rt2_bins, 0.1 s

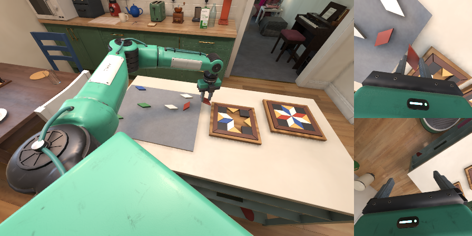R 458 -460 309, 0 0 -100, 0 100 0, 110. L 667 265 81, 0 0 -100, 76 -65 0, 33. Base. Head 38 49. Camera 117 47 579, 51 40 -76, 61 -79 0

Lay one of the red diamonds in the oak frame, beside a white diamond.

0 128 128 128 128 128 128 0 133 110 128 129 128 118 254 128 128 128 128 128
